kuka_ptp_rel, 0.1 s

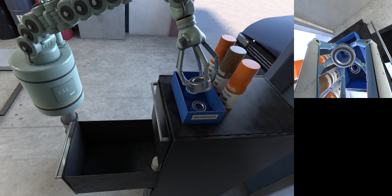R joints -23 22 -3 -1 -18 29 -118, 746 244 791, 57 -8 -82, -65 57 -50, 72, tips 0 -43 191, 41 -13 191, 26 36 191, -24 33 191, -38 -12 191. Torso joints 487. Camera 860 -244 1163, -40 57 -72, 77 64 8

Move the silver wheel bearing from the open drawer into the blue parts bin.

PTP_REL {A1 0.01, A2 -0.13, A3 0.02, A4 0.20, A5 0.06, A6 -0.14, A7 0.09}
GRIP(57.4)
